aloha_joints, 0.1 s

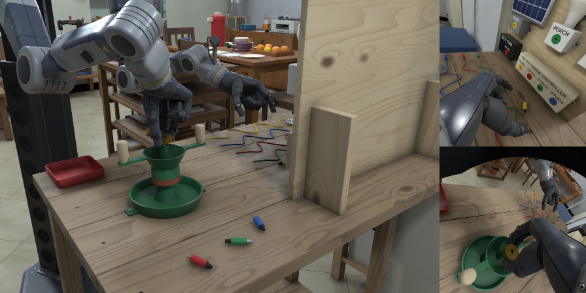R joints 23 57 -11 48 47 -116 -102, 546 -268 963, 0 0 -100, -18 98 0, 26, tips 15 24 124, 24 64 126, 6 66 126, -10 43 56, -22 42 51. L joints -30 18 14 86 -23 -45 86, 623 53 946, 57 -56 -60, -70 -71 0, 50, tips 15 -2 125, 15 -92 125, 6 -43 75, -9 -40 66, -21 -39 60. Torso joints 641. Base. Camera 947 -855 1209, -40 84 -36, 90 43 0
[-0.523, 0.309, 0.243, 1.508, -0.400, -0.777, 1.501, 0.53, 0.015, -0.002, 0.125, 0.015, -0.092, 0.125, 0.006, -0.043, 0.075, -0.009, -0.040, 0.066, -0.021, -0.039, 0.060, 0.404, 0.991, -0.200, 0.833, 0.823, -2.016, -1.772, 0.27, 0.015, 0.024, 0.124, 0.024, 0.064, 0.126, 0.006, 0.066, 0.126, -0.010, 0.043, 0.056, -0.022, 0.042, 0.051, 0.641, 0.000, 0.000, 0.000]

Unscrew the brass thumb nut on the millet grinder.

[-0.524, 0.308, 0.243, 1.510, -0.400, -0.778, 1.502, 0.52, 0.015, -0.002, 0.124, 0.015, -0.092, 0.125, 0.006, -0.043, 0.074, -0.010, -0.040, 0.066, -0.021, -0.038, 0.059, 0.419, 0.915, -0.149, 0.964, 0.804, -1.962, -1.589, 0.34, 0.015, 0.020, 0.124, 0.024, 0.068, 0.126, 0.006, 0.069, 0.126, -0.011, 0.043, 0.055, -0.022, 0.042, 0.051, 0.641, 0.000, 0.000, 0.000]
